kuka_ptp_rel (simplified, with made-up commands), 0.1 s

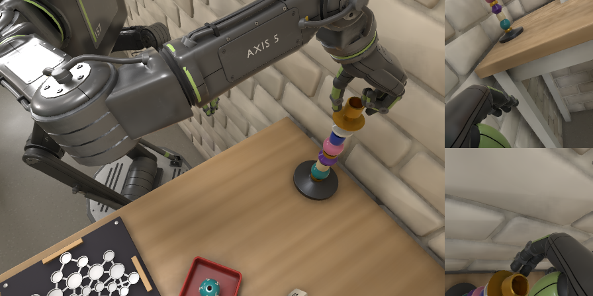R joints 112 41 -97 76 86 -70 29, 619 -237 1166, -2 -2 -100, 99 13 -2, 39, tips 15 20 124, 24 74 126, 7 74 125, -10 40 65, -22 40 58. L joints -25 3 -31 137 -1 -61 1, 288 -7 862, 16 -28 -95, -87 41 -27, 96, tips 15 12 123, 21 -106 124, 4 -106 125, -13 -107 122, -28 -104 102. Torso joints 455. Base. Camera 434 -613 1553, -6 56 -83, 99 11 1

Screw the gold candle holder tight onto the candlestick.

R: PTP_REL {A1 -2.23, A2 -0.46, A3 3.47, A4 -4.31, A5 6.07, A6 -1.30, A7 -14.63}
R: GRIP(28.7)
R: SET_thumb({thumb_x 1.0, thumb_y 2.0, thumb_z 0.0})
R: SET_index({index_x 0.0, index_y -2.0, index_z 0.0})
R: SET_middle({middle_x 0.0, middle_y -3.0, middle_z 0.0})
R: SET_ring({ring_x -0.3, ring_y -0.3, ring_z 1.1})
